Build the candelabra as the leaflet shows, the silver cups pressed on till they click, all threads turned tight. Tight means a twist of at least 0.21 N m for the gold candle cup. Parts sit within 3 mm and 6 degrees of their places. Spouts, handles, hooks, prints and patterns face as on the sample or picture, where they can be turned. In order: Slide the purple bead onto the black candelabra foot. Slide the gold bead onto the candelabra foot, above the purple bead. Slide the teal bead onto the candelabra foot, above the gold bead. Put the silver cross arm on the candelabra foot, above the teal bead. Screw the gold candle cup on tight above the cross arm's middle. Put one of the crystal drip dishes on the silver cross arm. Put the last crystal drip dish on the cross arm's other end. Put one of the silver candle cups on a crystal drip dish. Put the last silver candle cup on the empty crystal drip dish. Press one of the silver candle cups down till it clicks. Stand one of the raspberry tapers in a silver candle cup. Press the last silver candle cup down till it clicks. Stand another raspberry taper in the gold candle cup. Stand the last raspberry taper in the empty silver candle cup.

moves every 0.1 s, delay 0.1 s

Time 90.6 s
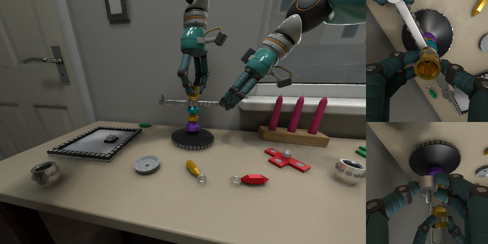C520 R531519341447582521464501407018t500482645i512517647m488517646e611473272 L507510345500600500433500426023t500523645i512482646m488483646e440451311 E510520

L501500500500502500500
Rt500513495m500491497
Lt500485495i500512496m500511496
L500499500t500495499i500504499m500504499
Lt500501500i500499500m500499500
Lt500502500i500498500m500498500
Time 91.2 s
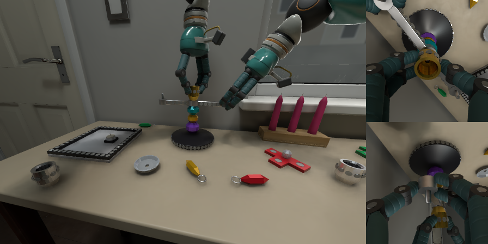C520 R531519341447582521464501407018t500482645i512517646m488517646e611473272 L507510345500600500427500432024t500524645i512481646m488483646e440451311 E510520

L500500500500497500500t500503500i500497500m500497500
L500500500500481500500
L500500500499464500500e503493499
L500500500499452500500t500499500i500496500m500496500
L500500500500446501500m500495500
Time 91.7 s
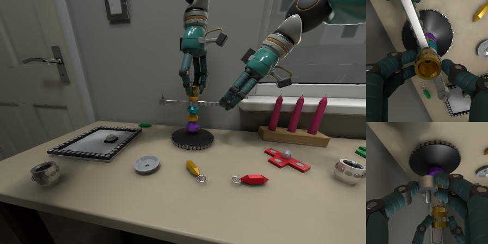C520 R531519341447582521464501407018t500482645i512517646m488517646e611473272 L507510345500600500455500411031t500527645i512478646m488480646e440450311 E510520

L499500500500443501500t500499500
L500500500500442500500
L500500500500443500500
L500500499500443500500
L500500499500443500500e501491498
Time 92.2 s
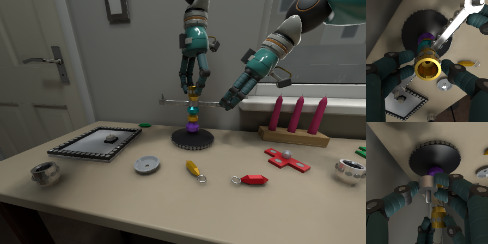C520 R531519341447582521464501407018t500482645i512517646m488517646e611473272 L507511344500600500554500416034t500526645i512475647m488475646e441448310 E510520

L499500500500443501500
L500499500500443501500
L500500499500443500500
L500500500500443500500
L500500500500443500500t500501500e504490497
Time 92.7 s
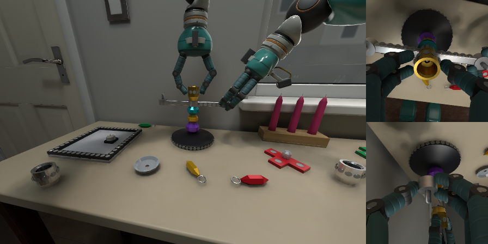C520 R531519341447582521464501407018t500482645i512517646m488517646e611473272 L507511344500600500600500505034t500526645i512475647m488475646e441444309 E510520

L501500500500443501500
L500500499500443501500
L500500500500443500500
L500500500500443500500
L501499500500443500500
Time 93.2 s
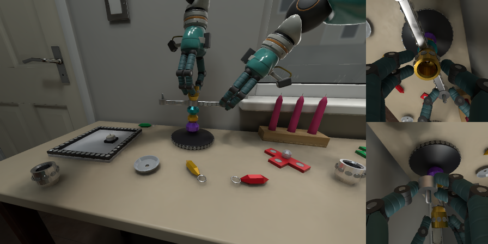C520 R531519341447582521464501407018t500482645i512517646m488517646e611473272 L507511344500600500545500589035t500527645i512475647m488475646e443440308 E510520

L501500500500443500500e505490496
L500500500500443501500
L500500500500443501500
L500500500500443500500
L500500501500443500500
